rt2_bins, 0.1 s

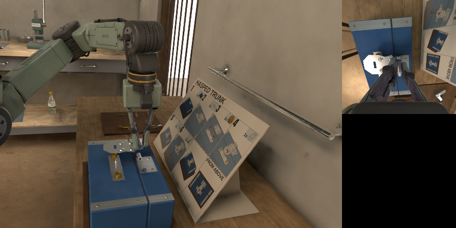R 594 -77 985, 3 0 -100, 100 -8 3, 11. Base. Camera 464 -650 1298, 31 87 -38, 95 -30 10

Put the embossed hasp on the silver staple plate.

0 128 123 126 128 130 132 255 128 128 128
